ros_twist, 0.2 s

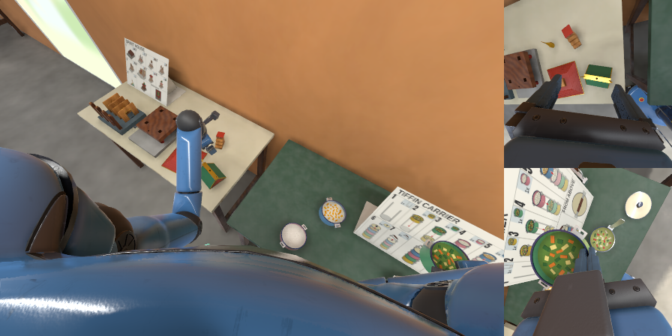R 207 -587 300, 9 -36 -93, -99 -15 -3, 5. L 547 301 294, 35 7 -93, -64 -72 -29, 94. Base. Camera 95 12 965, 48 10 -87, 20 -98 0

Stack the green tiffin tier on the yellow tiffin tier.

right_twist: {linear: {x: -0.082, y: -0.024, z: -0.010}, angular: {x: 0.01, y: -0.01, z: 0.02}}
right_gripper: {position: 0.000}
left_twist: {linear: {x: 0.000, y: 0.000, z: 0.000}, angular: {x: 0.00, y: 0.00, z: 0.00}}
left_gripper: {position: 0.094}
cmd_vel: {linear: {x: 0.000, y: 0.000}, angular: {z: 0.00}}
